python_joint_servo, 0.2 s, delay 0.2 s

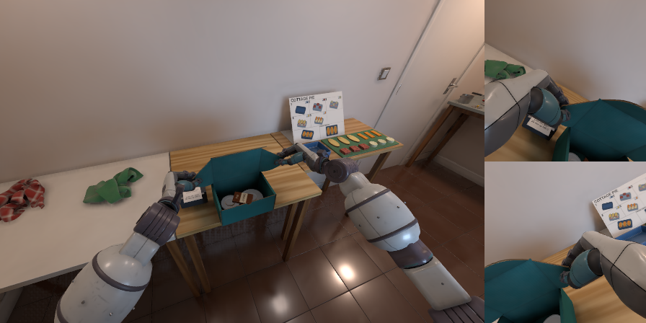R joints 25 40 -10 106 62 -40 47, 731 -240 190, 29 82 -50, 96 -27 11, 0, tips 21 47 153, 30 65 155, 5 66 154. L joints 21 31 -28 128 -8 -60 109, 650 102 192, 63 -62 -48, -74 -67 -10, 0, tips 21 -48 153, 30 -66 155, 6 -67 154. Torso joints 550. Base. Head -7 39. Camera 137 -11 681, 77 -9 -63, -12 -99 0
right.servo_j([0.442, 0.698, -0.180, 1.844, 1.084, -0.702, 0.827])
right.gripper.move(0.000)
right.move_thumb(0.021, 0.047, 0.153)
right.move_index(0.030, 0.065, 0.155)
right.move_middle(0.005, 0.066, 0.154)
left.servo_j([0.360, 0.542, -0.486, 2.239, -0.148, -1.042, 1.899])
left.gripper.move(0.000)
left.move_thumb(0.021, -0.048, 0.153)
left.move_index(0.030, -0.066, 0.155)
left.move_middle(0.006, -0.067, 0.154)
torso.move(0.550)
base.move(0.000, 0.000, 0.000)
head.move(-0.122, 0.681)

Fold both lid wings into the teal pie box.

right.servo_j([0.392, 0.562, -0.120, 1.955, 0.683, -0.818, 1.142])
right.move_thumb(0.023, 0.059, 0.149)
right.move_index(0.029, 0.056, 0.152)
right.move_middle(0.006, 0.063, 0.152)
left.servo_j([0.379, 0.355, -0.522, 2.217, -0.378, -1.261, 1.947])
left.move_thumb(0.023, -0.057, 0.150)
left.move_index(0.029, -0.057, 0.152)
left.move_middle(0.006, -0.065, 0.153)
